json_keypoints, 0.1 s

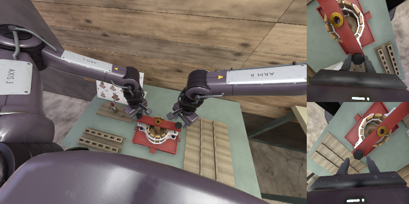R 400 -54 271, 0 0 -100, 64 77 0, 52. L 399 183 229, 0 0 -100, -85 53 0, 36. Base. Camera 126 20 798, 56 15 -82, 26 -97 0
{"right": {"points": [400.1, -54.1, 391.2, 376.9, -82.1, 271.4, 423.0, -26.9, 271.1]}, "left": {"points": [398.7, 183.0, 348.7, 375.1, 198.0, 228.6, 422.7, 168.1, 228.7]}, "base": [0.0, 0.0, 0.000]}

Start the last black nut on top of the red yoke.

{"right": {"points": [400.6, -54.4, 390.6, 377.4, -82.4, 270.8, 423.4, -27.2, 270.5]}, "left": {"points": [398.2, 182.4, 347.7, 384.1, 200.6, 227.6, 412.5, 163.9, 227.7]}}
